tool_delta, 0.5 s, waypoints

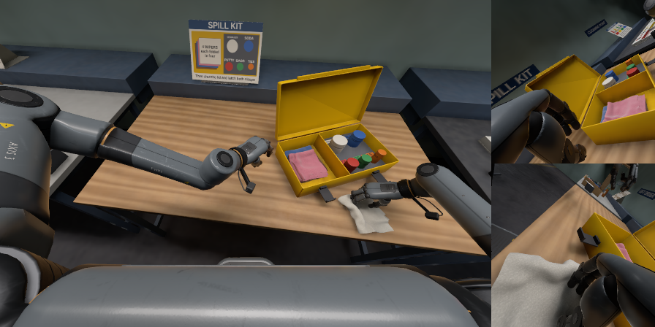R 477 635 248, -1 100 -1, -95 0 33, 44, tips 17 17 123, 26 76 125, 6 77 125, -13 40 67. L 62 464 350, 28 90 34, -60 44 -67, 24, tips 17 -27 124, 25 -66 125, 6 -67 124, -13 -40 66. Base. Head 0 55. Camera 656, 0 82 57, 100 0 0

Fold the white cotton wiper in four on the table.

R503503500500500507501t500500500i500501500m500500499r500500500 L500500500t500500500i500500500m500500500r500500500 B500500500
